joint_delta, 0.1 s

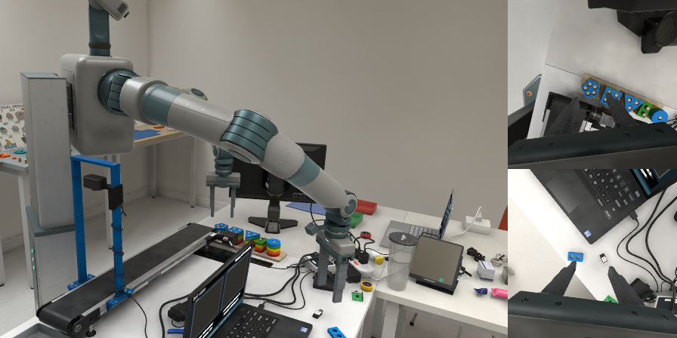R joints 76 75 -111 78 -86 56 17, 487 -667 112, 0 0 -100, 25 97 0, 78. L joints 80 6 -115 99 -105 66 -23, 484 -58 119, 1 0 -100, 85 -53 1, 65. Torso joints 831. Base. Camera -286 -1400 732, 54 80 -26, 84 -55 5

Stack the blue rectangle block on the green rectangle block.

R451486511399561473345500 L500500500499501500499500 B500500500
